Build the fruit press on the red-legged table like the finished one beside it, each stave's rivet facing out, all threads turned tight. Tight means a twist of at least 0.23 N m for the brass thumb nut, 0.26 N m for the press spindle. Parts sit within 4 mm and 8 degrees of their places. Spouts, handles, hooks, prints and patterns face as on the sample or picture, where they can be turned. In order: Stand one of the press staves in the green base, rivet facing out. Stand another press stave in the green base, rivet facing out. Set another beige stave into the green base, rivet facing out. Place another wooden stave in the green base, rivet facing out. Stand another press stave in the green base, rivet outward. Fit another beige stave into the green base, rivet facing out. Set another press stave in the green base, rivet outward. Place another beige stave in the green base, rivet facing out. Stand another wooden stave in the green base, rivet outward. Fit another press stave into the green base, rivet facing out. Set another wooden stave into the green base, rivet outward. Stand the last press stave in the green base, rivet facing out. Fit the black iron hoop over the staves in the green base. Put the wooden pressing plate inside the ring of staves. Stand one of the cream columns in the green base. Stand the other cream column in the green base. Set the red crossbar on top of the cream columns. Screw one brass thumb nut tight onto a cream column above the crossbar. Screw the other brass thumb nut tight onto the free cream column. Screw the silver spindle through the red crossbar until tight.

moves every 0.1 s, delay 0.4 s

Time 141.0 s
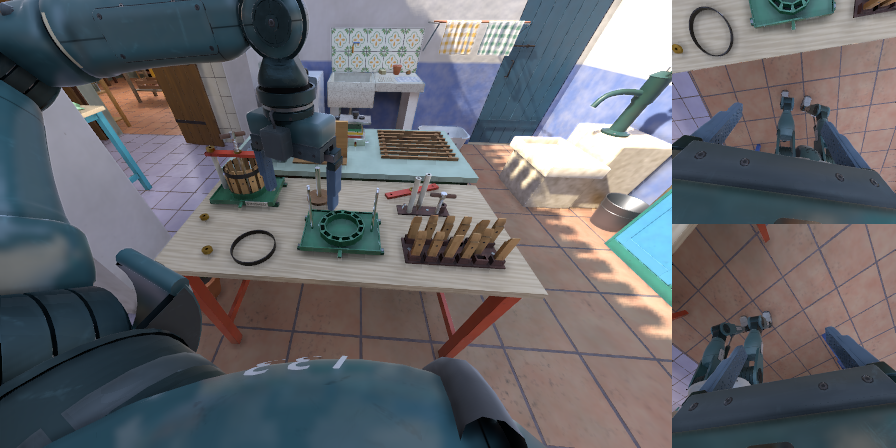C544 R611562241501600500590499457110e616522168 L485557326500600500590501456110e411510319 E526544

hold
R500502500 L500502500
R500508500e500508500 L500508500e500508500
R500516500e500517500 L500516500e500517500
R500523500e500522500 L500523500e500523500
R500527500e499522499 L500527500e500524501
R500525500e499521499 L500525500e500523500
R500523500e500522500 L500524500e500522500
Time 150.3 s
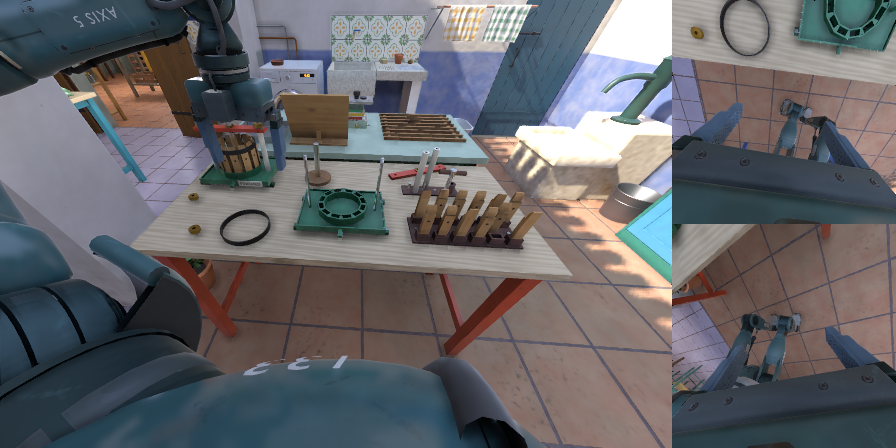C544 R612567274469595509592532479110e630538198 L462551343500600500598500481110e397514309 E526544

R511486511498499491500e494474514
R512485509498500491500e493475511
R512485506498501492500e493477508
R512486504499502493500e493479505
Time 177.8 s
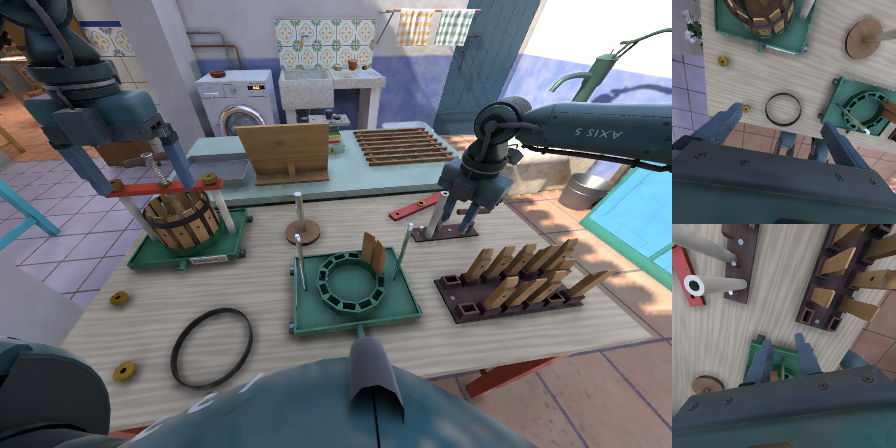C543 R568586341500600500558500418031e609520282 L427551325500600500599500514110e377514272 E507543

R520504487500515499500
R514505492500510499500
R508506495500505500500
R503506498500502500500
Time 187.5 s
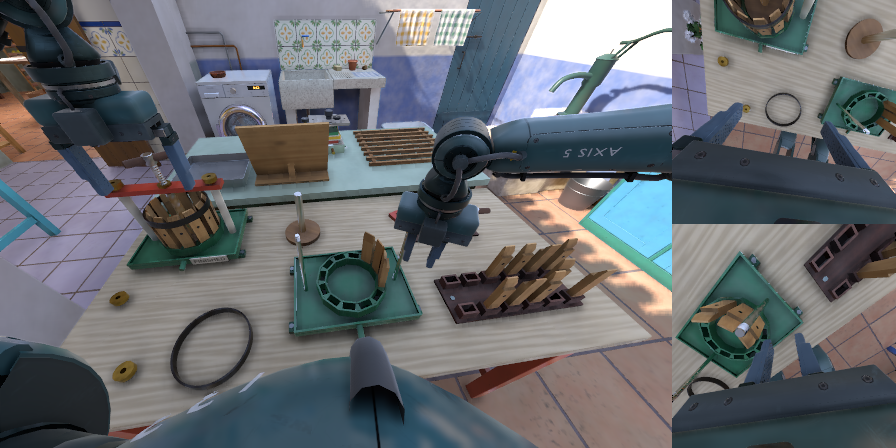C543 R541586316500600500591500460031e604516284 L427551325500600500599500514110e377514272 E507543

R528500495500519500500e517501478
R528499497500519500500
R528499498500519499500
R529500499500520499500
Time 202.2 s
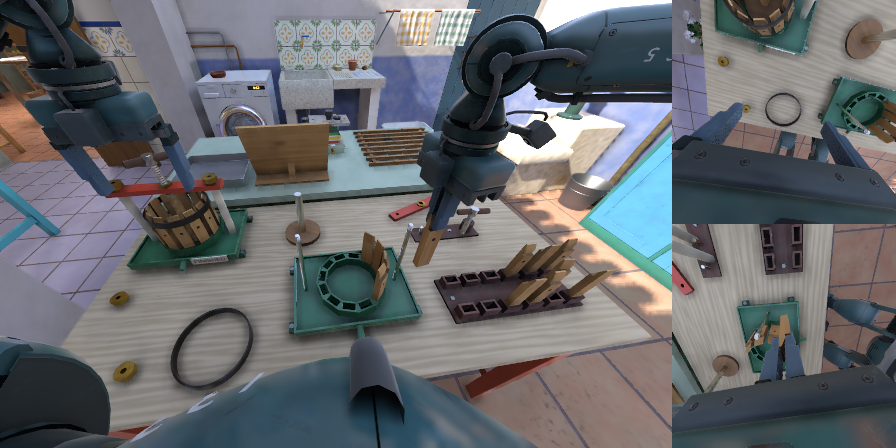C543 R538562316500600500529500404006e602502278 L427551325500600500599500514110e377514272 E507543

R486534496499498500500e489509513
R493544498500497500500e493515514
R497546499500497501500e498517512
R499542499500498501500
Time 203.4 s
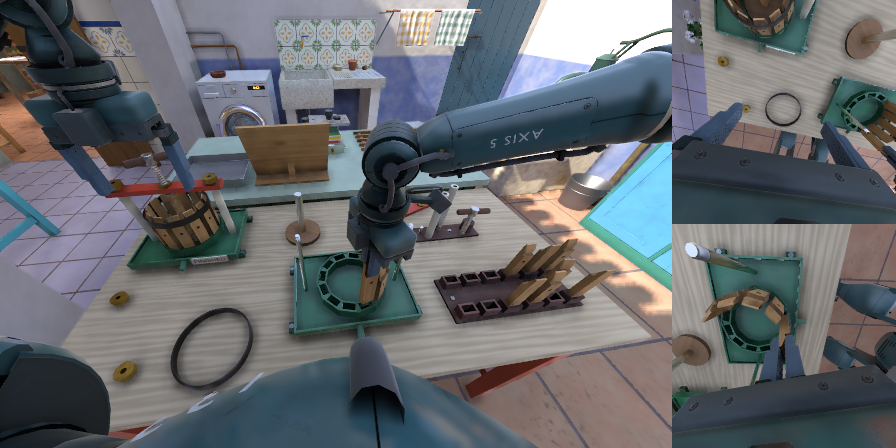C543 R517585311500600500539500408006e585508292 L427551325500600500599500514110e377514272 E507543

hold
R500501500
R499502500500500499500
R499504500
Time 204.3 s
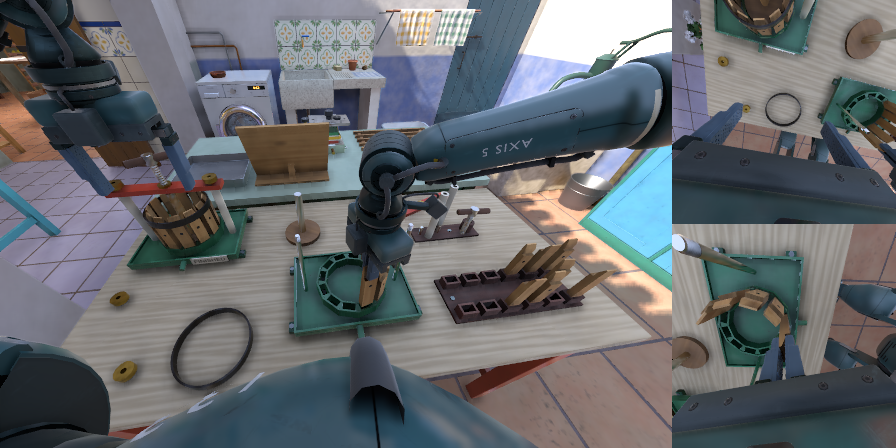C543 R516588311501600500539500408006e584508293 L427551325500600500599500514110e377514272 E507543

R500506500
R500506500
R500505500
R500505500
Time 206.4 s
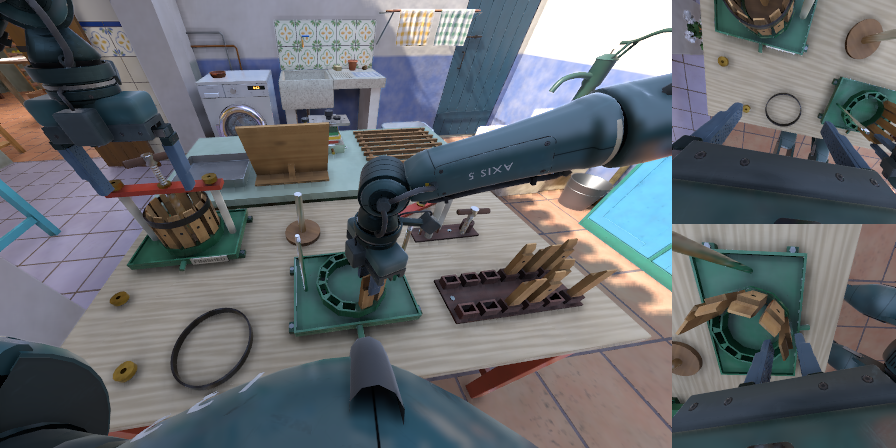C543 R517595311501600500539500408031e583512295 L427551325500600500599500514110e377514272 E507543

R523487501500502500500
R539493502500503500500
R551497502500504500500
R556499502500504500500
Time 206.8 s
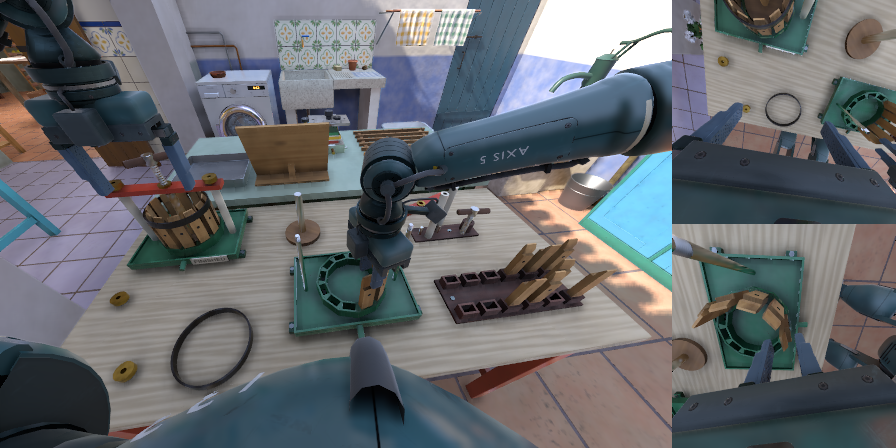C543 R517589311500600500539500408031e584510293 L427551325500600500599500514110e377514272 E507543

R556500501500505499500e542506468
R556500502500506499500e538507466
R557500502500506499500e536510464
R558500502500506499500e534512463
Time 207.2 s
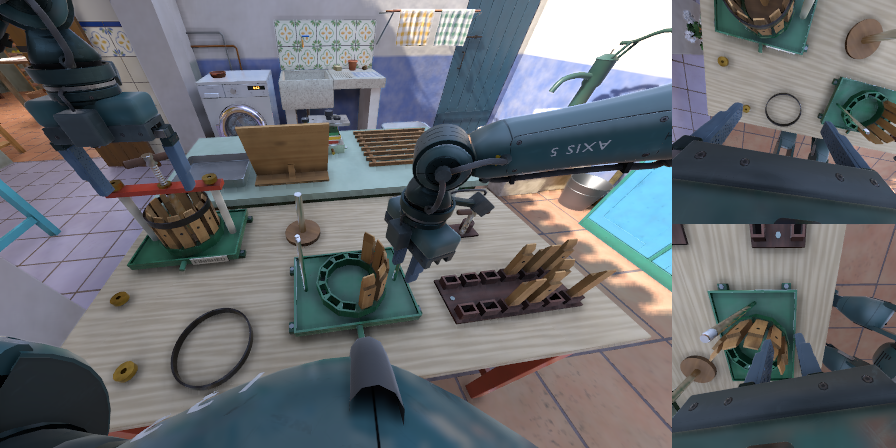C543 R535586311500600500534500406031e597509286 L427551325500600500599500514110e377514272 E507543

R557500501500506500500e530513462
R556500501500505500500
R556499502500505499500
R555500502500505499500e519522469
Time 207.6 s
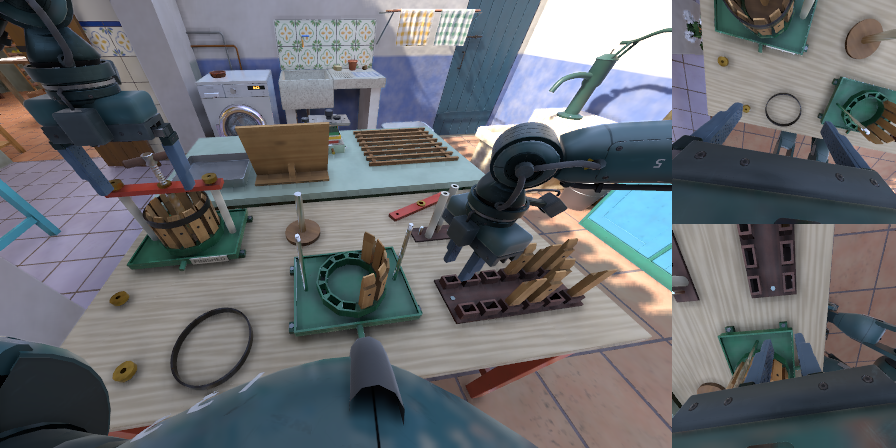C543 R559586311500600500526500404031e615512271 L427551325500600500599500514110e377514272 E507543

R552501502500505499500e515521473
R544502501
R533503501500502499500
R521505501
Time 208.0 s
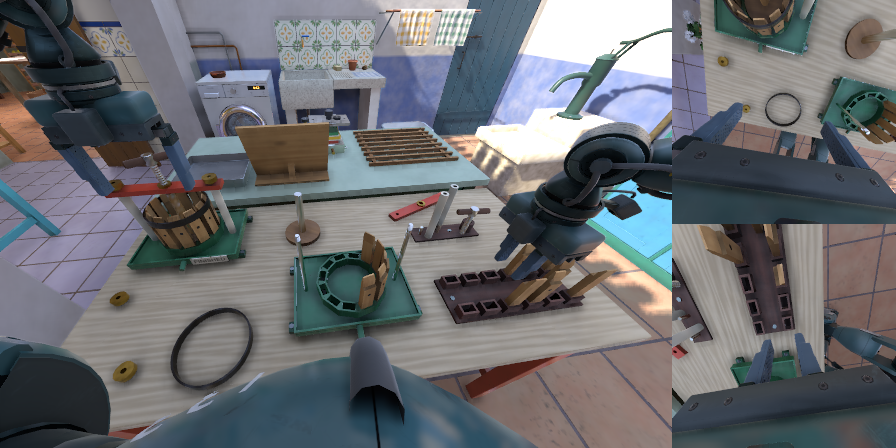C543 R582586312499600500519500402031e626519255 L427551325500600500599500514110e377514272 E507543

R511507501500501500500
R504507500
R500506500
hold
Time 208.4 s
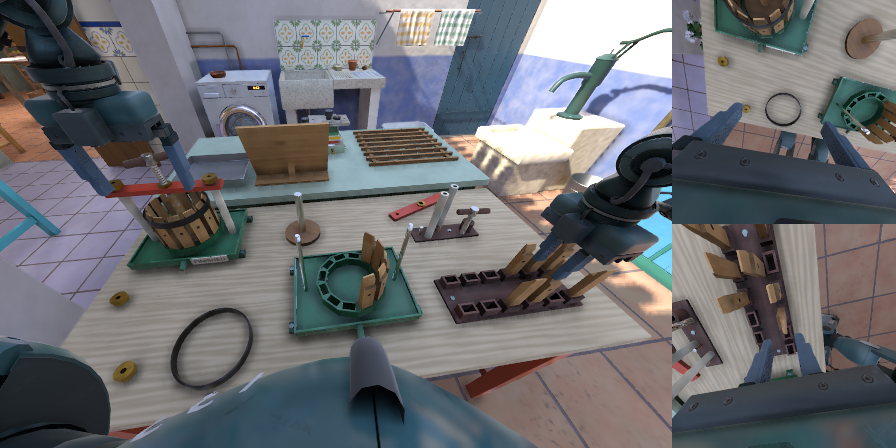C543 R598587312500600500515500401031e631526246 L427551325500600500599500514110e377514272 E507543

R500501500
hold
R500500500
hold
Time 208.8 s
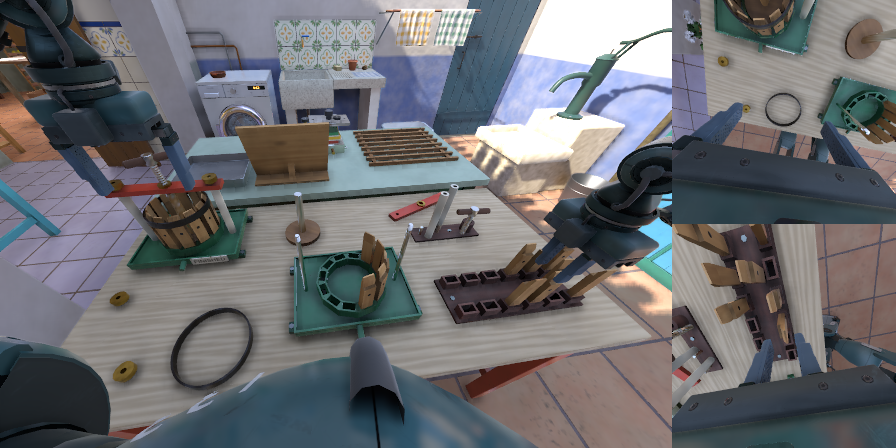C543 R601590312500600500514500401031e632528245 L427551325500600500599500514110e377514272 E507543

hold
R499509500
R498519500
R498525499
R499524499
R500518500e501507501
R500510500e500505502
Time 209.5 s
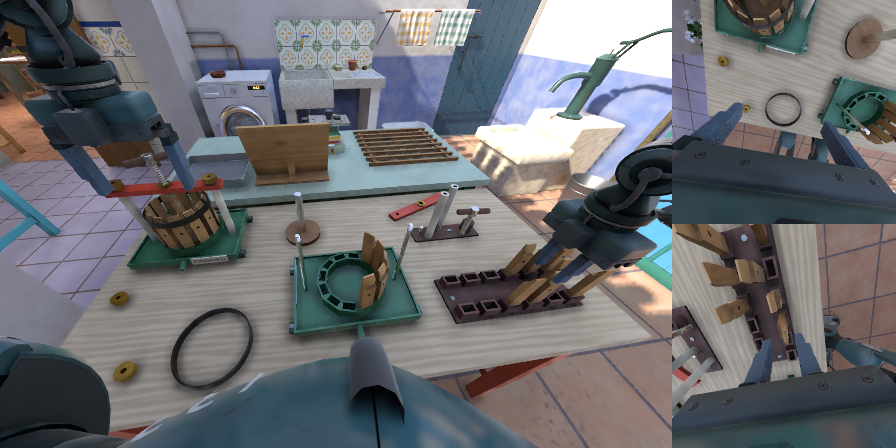C543 R601591312500600500514500401031e632528245 L427551325500600500599500514110e377514272 E507543

Re500504501
hold
R500500500
R500500500500499500469
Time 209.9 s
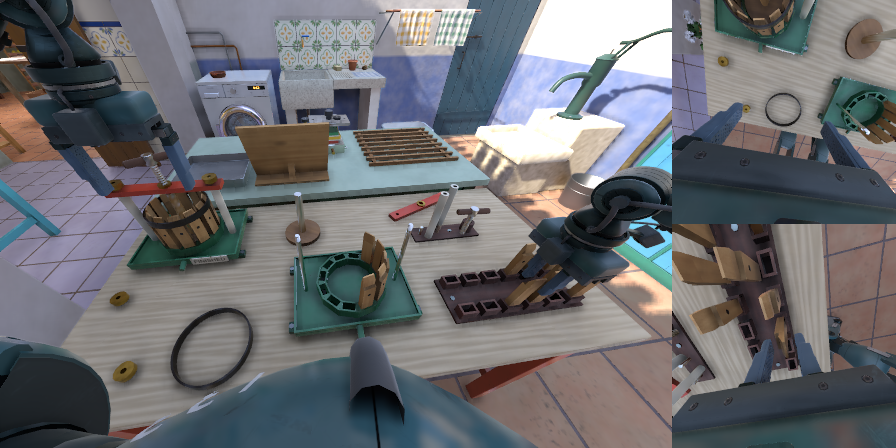C543 R600601312500600500514500401031e632531246 L427551325500600500599500514110e377514272 E507543

hold
R500500500500500500500
hold
hold
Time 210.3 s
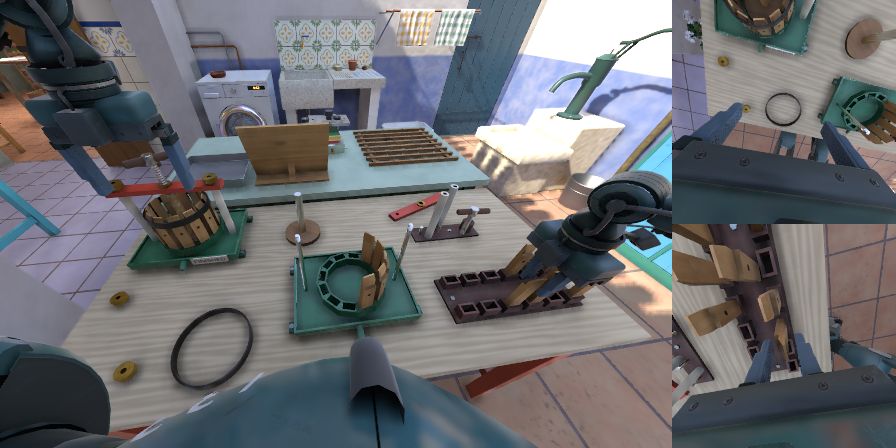C543 R600601312500600500514500401031e632532246 L427551325500600500599500514110e377514272 E507543

hold
R500498499
R500488499
R499478500
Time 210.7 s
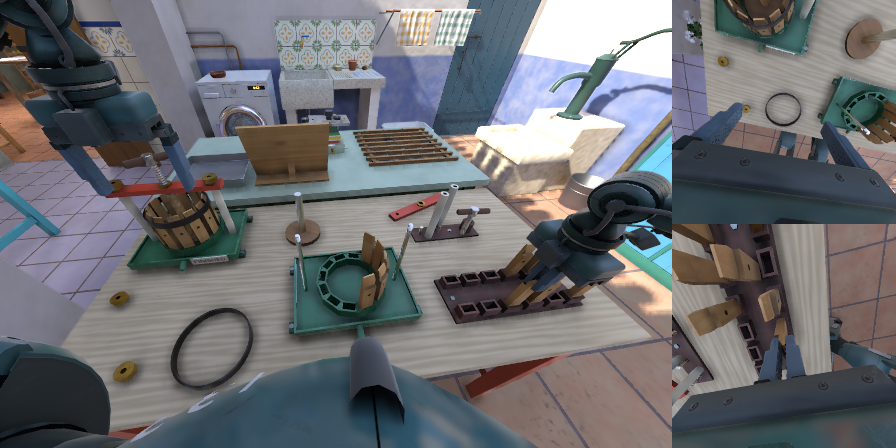C543 R600601312500600500514500401007e632532246 L427551325500600500599500514110e377514272 E507543

R492475504
R483477509499501500500
R471478517500502500500
R461477522500503500500e484479534
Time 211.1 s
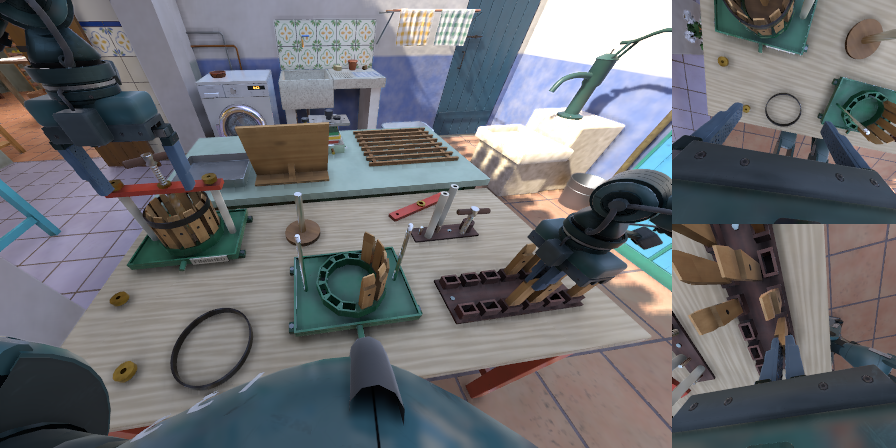C543 R600600312500600501514501401006e632532245 L427551325500600500599500514110e377514272 E507543

R456477524500503500500e479477538
R455477525501503500500e475478538
R454478525501503500500
R454478524500503501500
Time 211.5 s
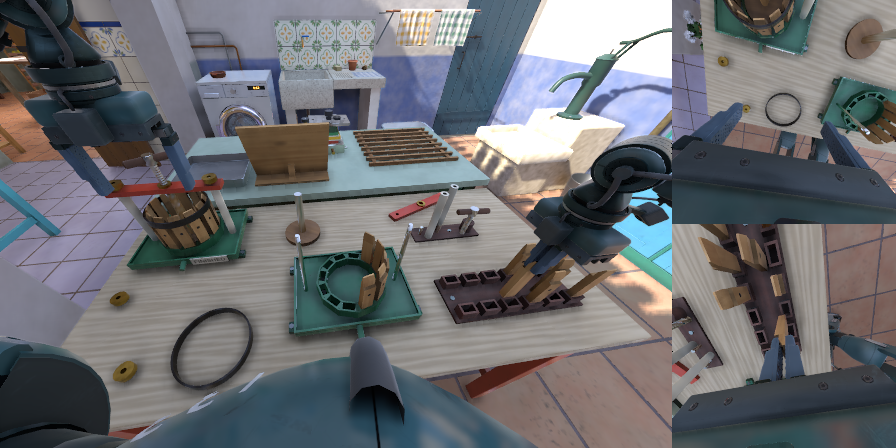C543 R594589316500600500513500401006e629527251 L427551325500600500599500514110e377514272 E507543

R453478521500504501500
R453478519500504500500
R452478516500504500500
R451478514500504500500e463484524
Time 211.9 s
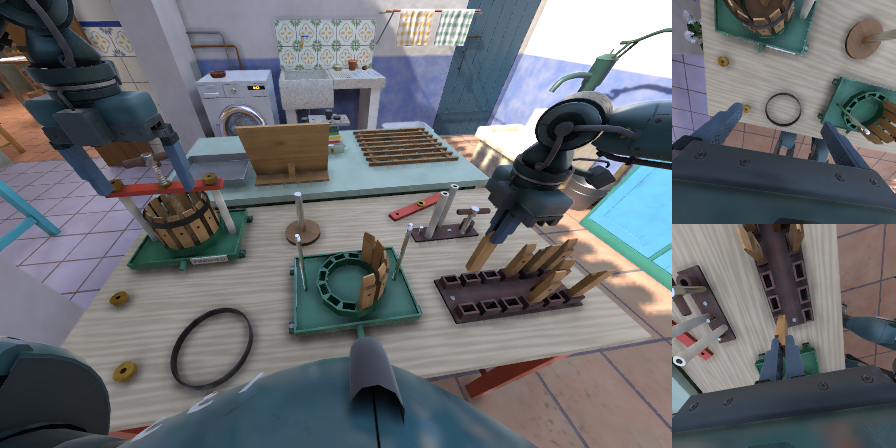C543 R575579326501600500508500400006e619518268 L427551325500600500599500514110e377514272 E507543

R450478511501504500500e462483520
R450477508501504501500e461485518
R450478507500504501500
R450480507500503500500
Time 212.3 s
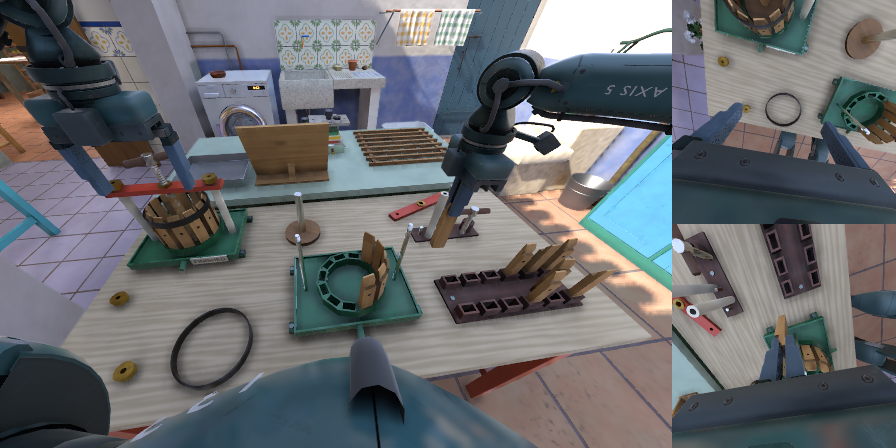C543 R555570335500600499502499400006e605512281 L427551325500600500599500514110e377514272 E507543

R452486506500503500500
R457494505500503500500
R467509504500503500500
R476523503501502501500
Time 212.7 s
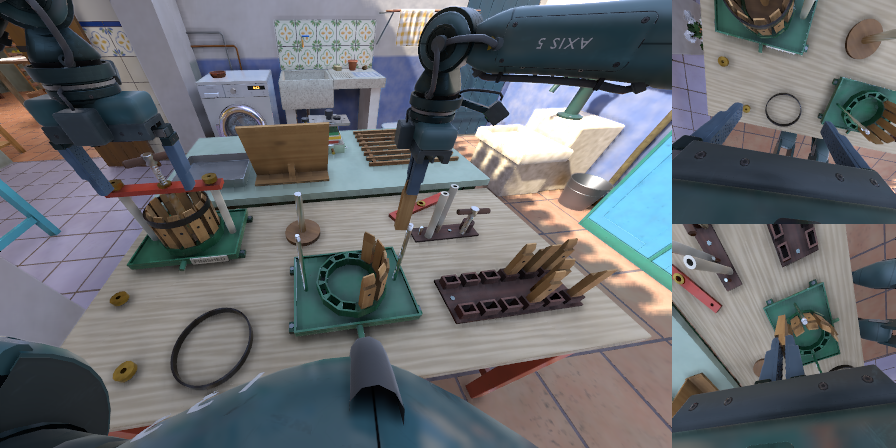C543 R534560339500600500496500400006e588506289 L427551325500600500599500514110e377514272 E507543

R486536502501502501500
R494544501500502500500e498515507
R498545500500502500500e500515507
R499540500500502500500e501515506
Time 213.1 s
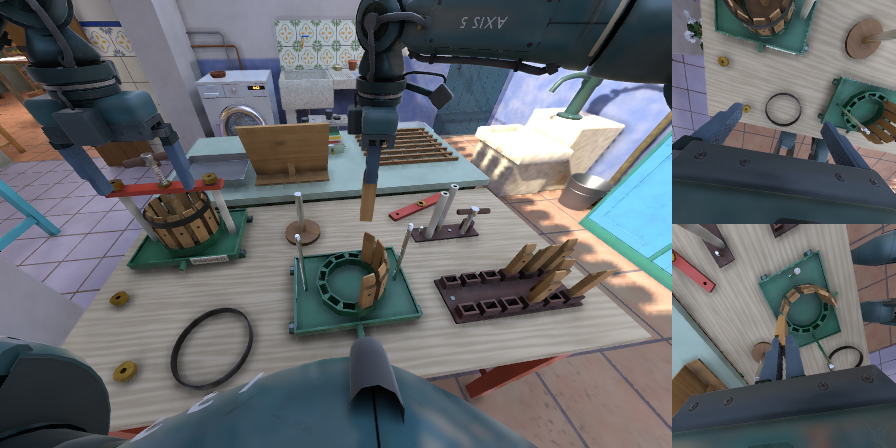C543 R517556341501600499492500400006e573505295 L427551325500600500599500514110e377514272 E507543

R500531500
R500522500
R501513499
R500508500
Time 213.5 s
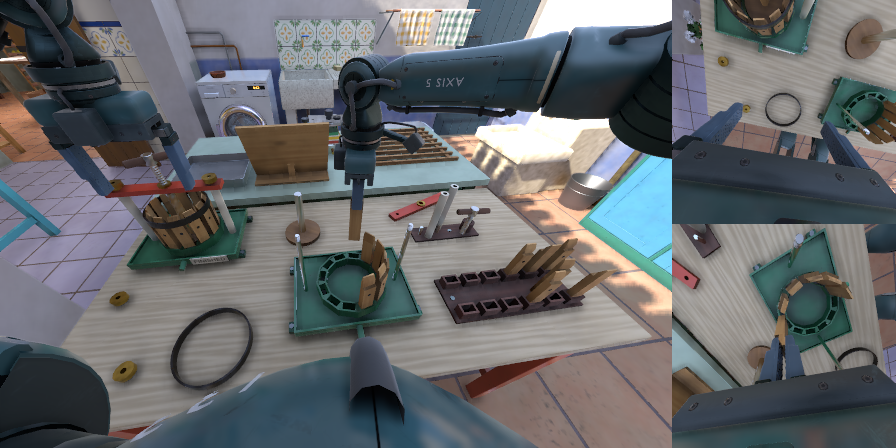C543 R512575342500600500489500401006e570512298 L427551325500600500599500514110e377514272 E507543

R500504500
R500502500
hold
hold
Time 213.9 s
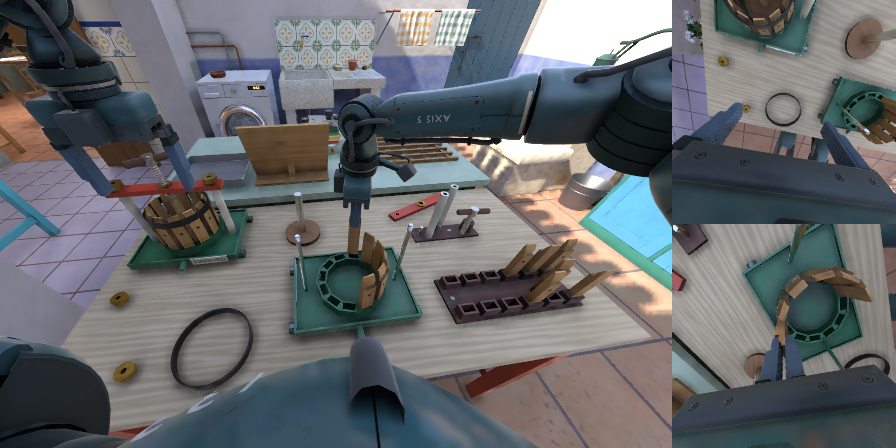C543 R512585342500600500488500401006e571516300 L427551325500600500599500514110e377514272 E507543

hold
R500501500501501500500
R502503501
R502504501501501500500
R501505501
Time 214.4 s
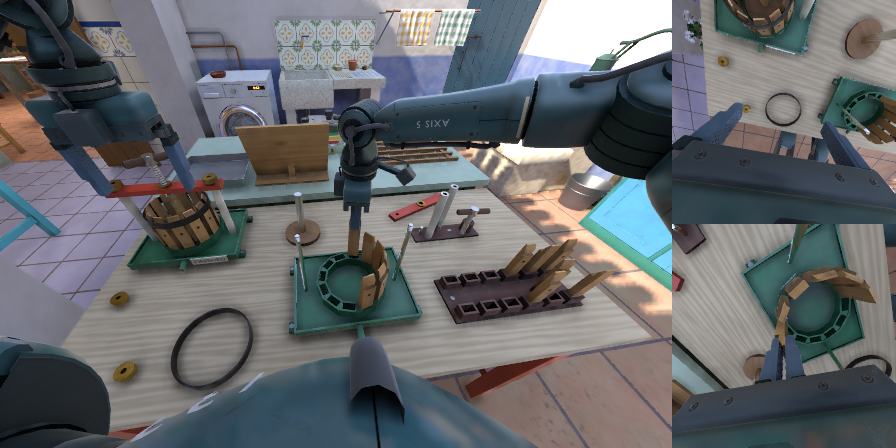C543 R512587342500600500488500401006e571517300 L427551325500600500599500514110e377514272 E507543

R500506500
R500506500
R500506500
R500506500
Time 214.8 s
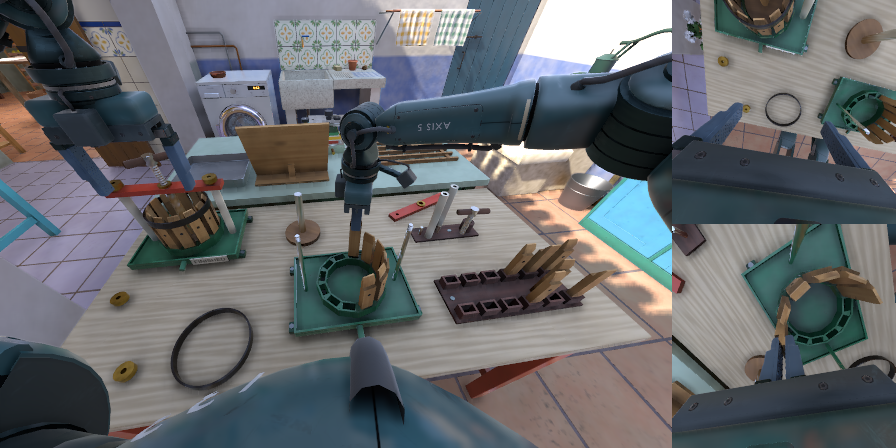C543 R513588343500600501486501401006e571517300 L427551325500600500599500514110e377514272 E507543

R500506500
R500506500
R500506500
R500505500
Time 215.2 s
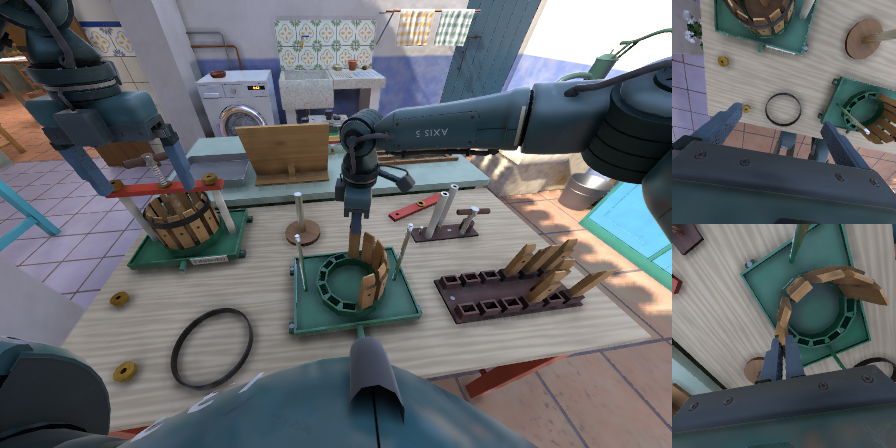C543 R513590343500600501487501401006e571518300 L427551325500600500599500514110e377514272 E507543

R500505500
R500506500
R500506500
hold
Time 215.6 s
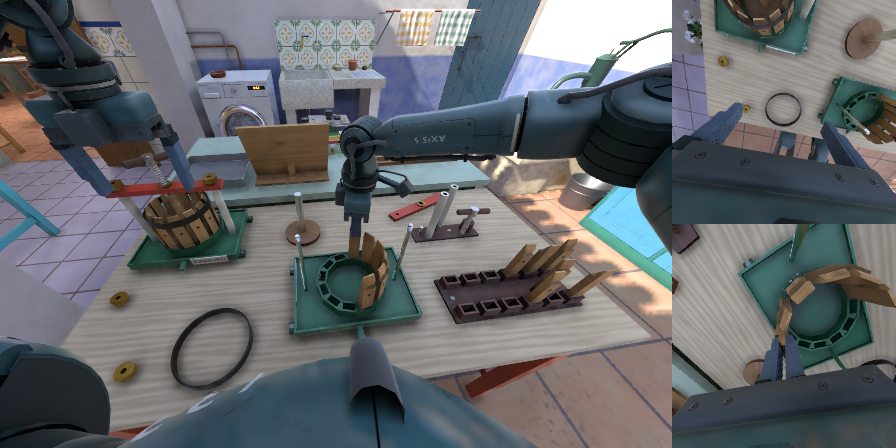C543 R513593343500600501486501401006e571520301 L427551325500600500599500514110e377514272 E507543

hold
hold
R500500500500500500525
hold
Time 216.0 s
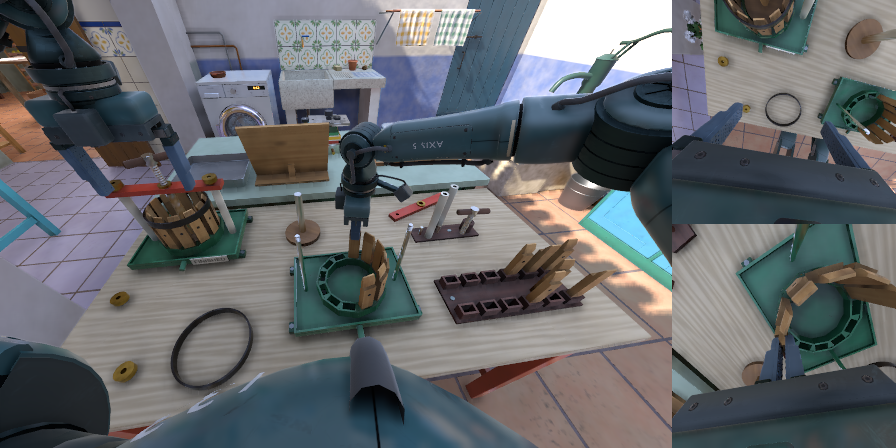C543 R513595343500600501487501401006e571521301 L427551325500600500599500514110e377514272 E507543

hold
hold
hold
hold
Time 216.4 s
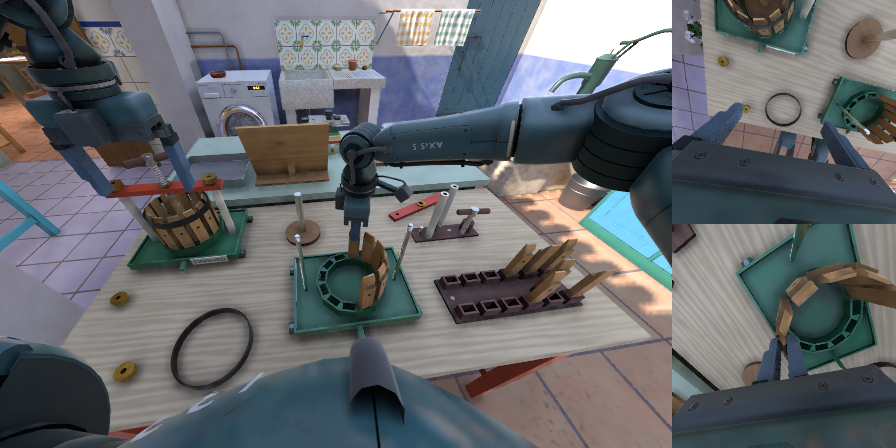C543 R513595343500600501487501401015e571521301 L427551325500600500599500514110e377514272 E507543

R500495500
R500485500
R503478500
R508480501500499500500
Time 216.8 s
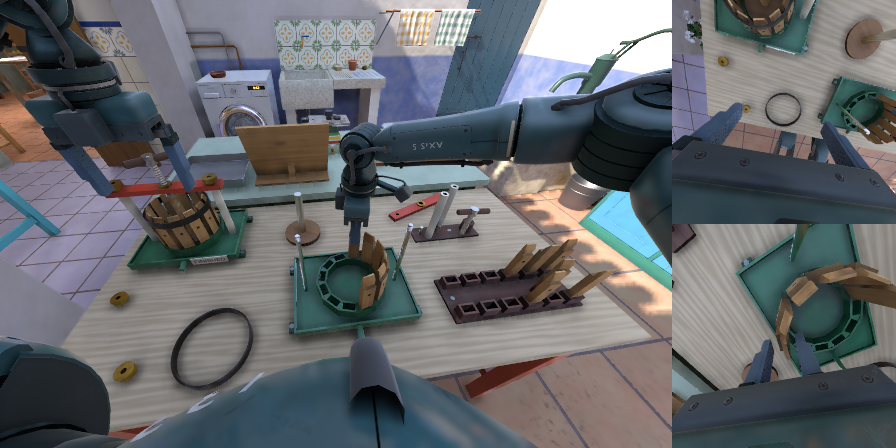C543 R513595343500600501487501401031e571521301 L427551325500600500599500514110e377514272 E507543

R519486502
R534492504500498500500
R545496505500497500500e533496488
R551499505500496500500e535497486
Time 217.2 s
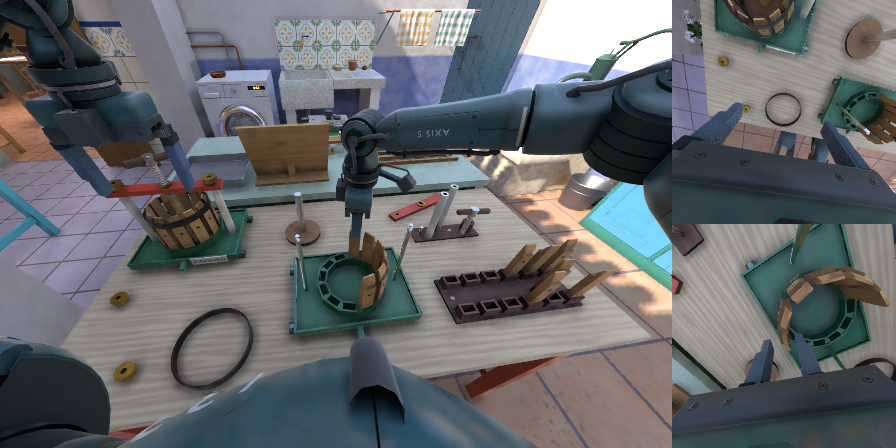C543 R514589343500600501487501401031e572518300 L427551325500600500599500514110e377514272 E507543

R553500505500496500500
R554500506500496500500
R554500505499496500500
R554500503499495499500
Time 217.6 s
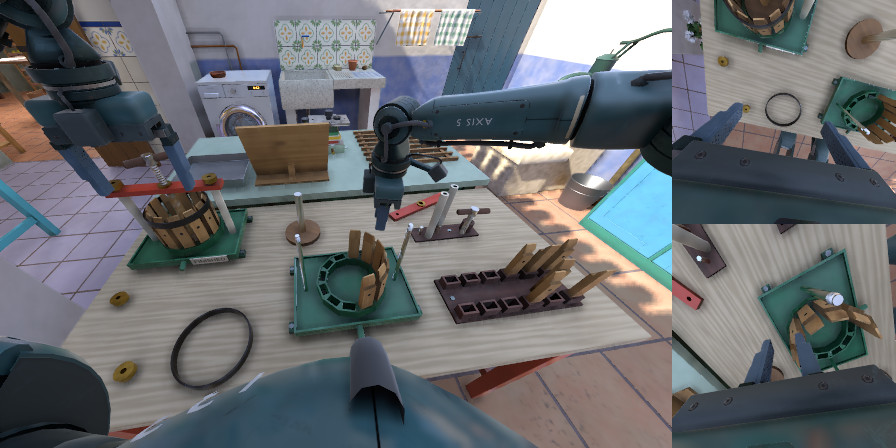C543 R529586344500600501490501400031e582516297 L427551325500600500599500514110e377514272 E507543

R554500500500495499500
R553500497500495500500
R553500494500495500500e527502477
R553500491499495499500
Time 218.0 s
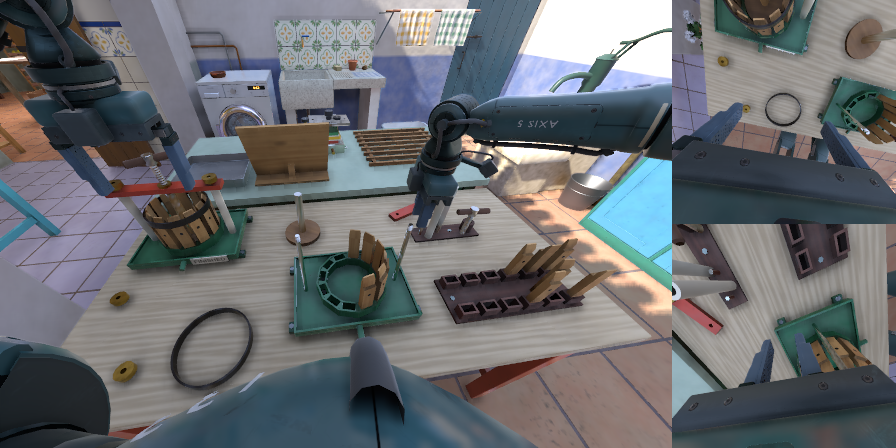C543 R551586346499600501497501400031e596517290 L427551325500600500599500514110e377514272 E507543

R552500489499496499500
R552500488500496500500
R552500487500496500500
R550500487500496499500
